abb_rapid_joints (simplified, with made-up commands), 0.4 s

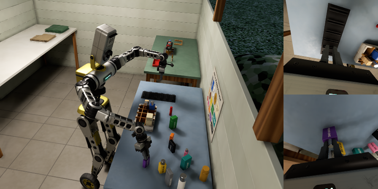R joints 99 45 -121 73 -91 53 -137, 595 -350 84, 33 -8 -94, 22 98 0, 16. L joints 110 82 -103 97 -86 96 29, 389 460 196, 0 0 -100, 25 -97 0, 13. Torso joints 464. Base. Camera 924 -1293 1189, -32 78 -54, 91 41 5
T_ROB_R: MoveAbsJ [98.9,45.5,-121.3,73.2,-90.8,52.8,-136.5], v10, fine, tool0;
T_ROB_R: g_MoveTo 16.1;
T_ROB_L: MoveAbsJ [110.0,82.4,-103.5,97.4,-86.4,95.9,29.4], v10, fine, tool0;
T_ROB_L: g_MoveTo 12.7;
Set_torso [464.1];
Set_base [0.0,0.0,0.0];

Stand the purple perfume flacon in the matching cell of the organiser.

T_ROB_R: MoveAbsJ [103.9,46.2,-123.6,80.1,-91.5,54.3,-132.8], v80, fine, tool0;
T_ROB_R: g_MoveTo 6.8;
T_ROB_L: MoveAbsJ [110.0,82.5,-103.5,97.4,-86.4,95.9,29.3], v10, fine, tool0;
